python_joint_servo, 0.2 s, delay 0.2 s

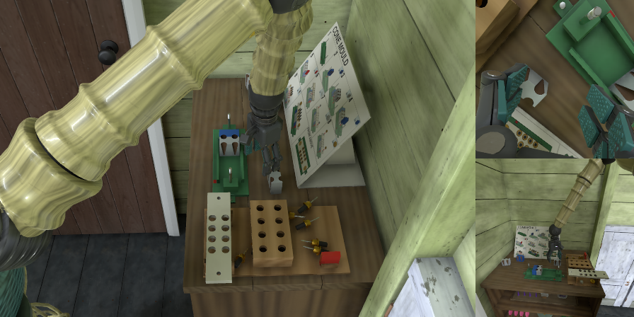R joints 129 34 2 107 -53 -28 62, 665 -440 910, 0 0 -100, 63 78 0, 78. Torso joints 767. Base. Camera -162 -662 1852, 63 22 -74, 33 -94 0
arm.servo_j([2.245, 0.586, 0.032, 1.859, -0.919, -0.484, 1.083])
arm.gripper.move(0.078)
torso.move(0.767)
base.move(0.000, 0.000, 0.000)

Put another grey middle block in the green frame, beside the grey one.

arm.servo_j([2.269, 0.554, -0.065, 1.867, -0.782, -0.427, 1.364])
